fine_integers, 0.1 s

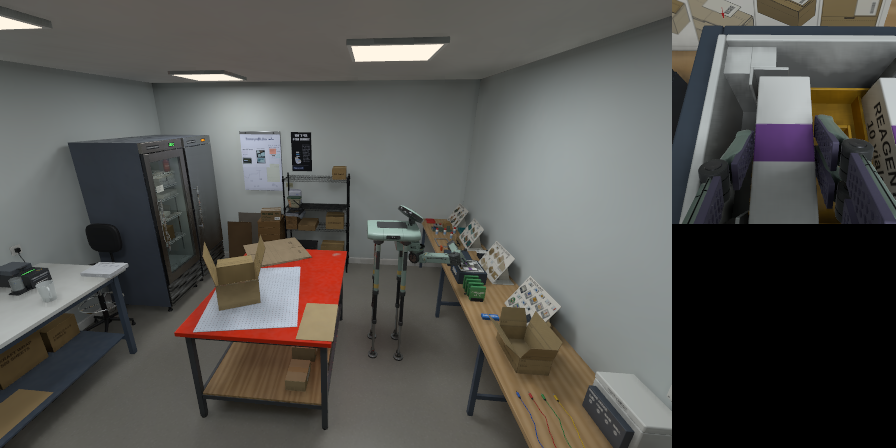R 725 131 920, 64 -1 -77, -2 -100 0, 47. Base. Camera -295 -2616 2255, -8 94 -33, 100 8 0
72527,13124,91987,29469,-267,10702,4740,0,0,0

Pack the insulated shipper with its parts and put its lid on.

72559,13107,91992,29447,-278,10748,5846,3,6,0
